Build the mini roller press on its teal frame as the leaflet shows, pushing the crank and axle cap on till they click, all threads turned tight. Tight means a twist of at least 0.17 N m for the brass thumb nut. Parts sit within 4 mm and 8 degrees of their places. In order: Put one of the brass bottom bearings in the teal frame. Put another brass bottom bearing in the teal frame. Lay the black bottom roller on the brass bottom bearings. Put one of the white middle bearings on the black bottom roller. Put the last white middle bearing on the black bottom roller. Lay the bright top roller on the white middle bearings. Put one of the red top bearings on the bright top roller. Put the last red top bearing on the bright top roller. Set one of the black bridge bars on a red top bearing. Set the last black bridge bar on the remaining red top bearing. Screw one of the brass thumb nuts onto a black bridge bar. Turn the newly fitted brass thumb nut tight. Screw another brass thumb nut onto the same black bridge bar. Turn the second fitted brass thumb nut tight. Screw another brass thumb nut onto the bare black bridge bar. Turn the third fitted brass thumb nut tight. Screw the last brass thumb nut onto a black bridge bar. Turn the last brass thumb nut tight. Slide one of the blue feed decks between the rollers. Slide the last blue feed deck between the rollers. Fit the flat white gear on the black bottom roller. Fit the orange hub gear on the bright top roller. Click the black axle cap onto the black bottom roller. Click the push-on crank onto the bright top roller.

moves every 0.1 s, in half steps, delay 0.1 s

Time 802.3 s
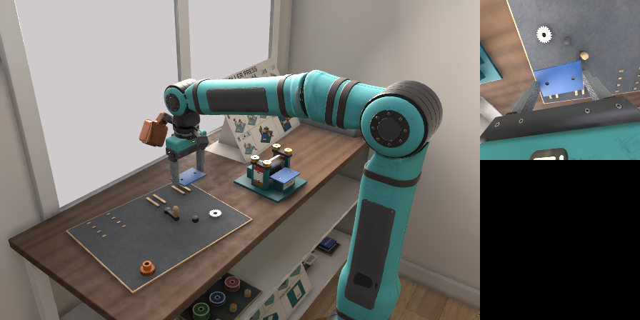C529 R466659512500600499435499424083

R596478594
R596480594
R596484594
R596486594
R597490592501502498500
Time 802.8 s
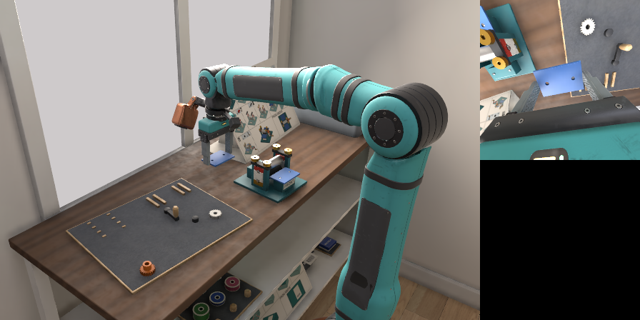C529 R486654532500600499435499424083

R597494592
R595498591
R590502588
R583508579
R566516562
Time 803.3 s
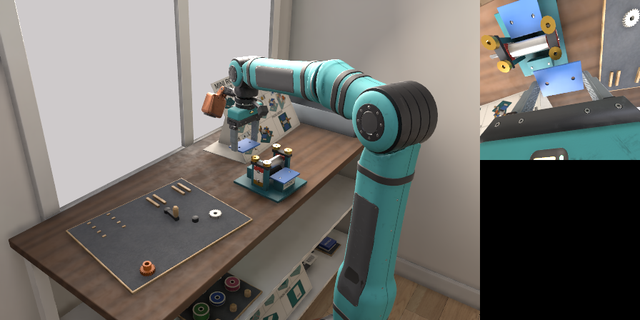C529 R505654551500600499434499425083

R548520545
R525516524
R513508510
hold
hold
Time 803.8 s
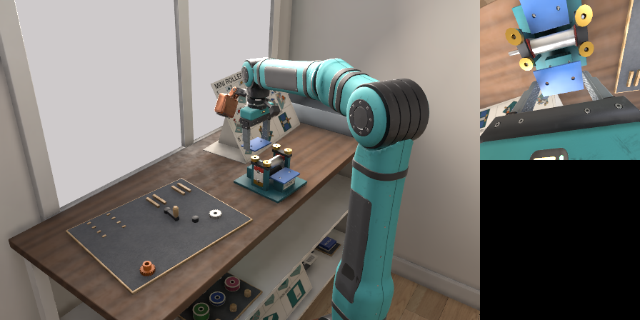C529 R513657559501600500434500425083

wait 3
R499496497
hold
hold
R500520496
R503544495
R506560490
R510560487
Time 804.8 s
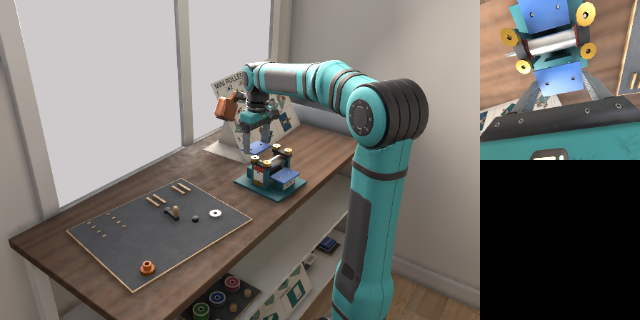C529 R513662559501600500434500425083

R510550487
R508538491
R505528496
R502522497
R502518497
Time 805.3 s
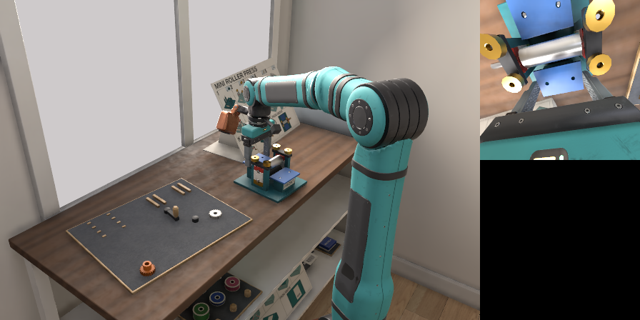C529 R515672557501600500434500425083

R501516498
R501510498
hold
hold
R499500497500500500510
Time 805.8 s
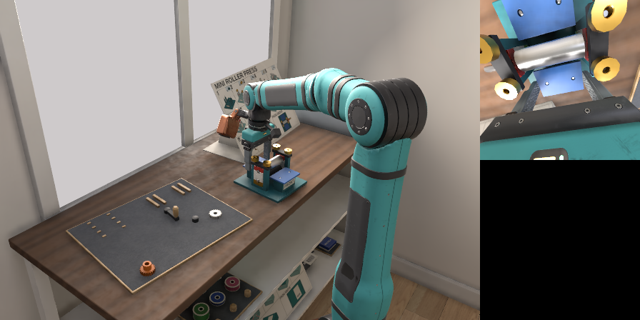C529 R515675557501600500434500425083

hold
hold
hold
R501492498
R501472498
R501448498
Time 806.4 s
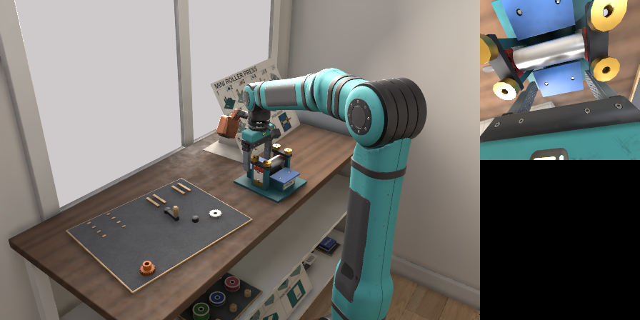C529 R515675557501600500434500425093

R502426497
R500416496500500500460
R494414490502508501460
R486418476504518505462
R468436444508538507500
